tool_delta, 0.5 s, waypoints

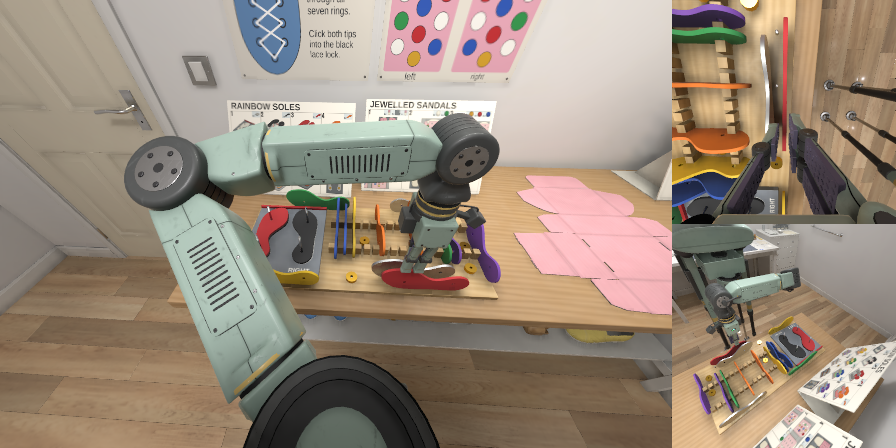R 156 380 271, 0 100 0, -4 0 -100, 12. Base. Head 3 45. Camera 497, 0 71 71, 100 0 0

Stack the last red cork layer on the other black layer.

R496501531499500501500 B500500500
